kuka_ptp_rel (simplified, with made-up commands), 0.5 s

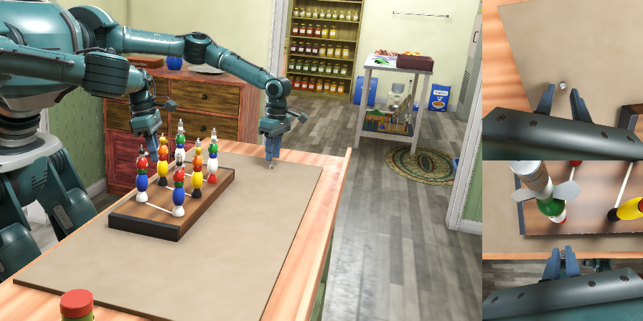R joints 87 -4 -103 106 68 -81 103, 320 106 81, 25 5 -97, 19 -98 0, 11. L joints 87 36 -108 52 100 -73 -5, 594 344 55, 0 0 -100, -34 -94 0, 30. Torso joints 404. Base. Camera 877 -997 508, -26 91 -33, 95 29 6

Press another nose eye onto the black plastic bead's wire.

R: PTP_REL {A1 6.24, A2 11.02, A3 5.22, A4 10.46, A5 6.11, A6 1.97, A7 -21.90}
R: GRIP(0.3)
